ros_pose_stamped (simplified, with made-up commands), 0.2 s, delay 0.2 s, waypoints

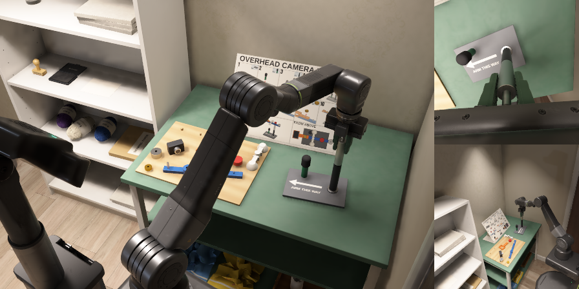R 692 -205 202, 0 0 -100, 1 -100 0, 24. Camera -343 -483 1143, 60 43 -67, 56 -83 -3
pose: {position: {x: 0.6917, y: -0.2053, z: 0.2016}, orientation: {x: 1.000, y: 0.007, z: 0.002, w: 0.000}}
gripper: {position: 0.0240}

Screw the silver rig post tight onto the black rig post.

pose: {position: {x: 0.6921, y: -0.2051, z: 0.1997}, orientation: {x: 1.000, y: 0.013, z: 0.003, w: -0.001}}
gripper: {position: 0.0360}
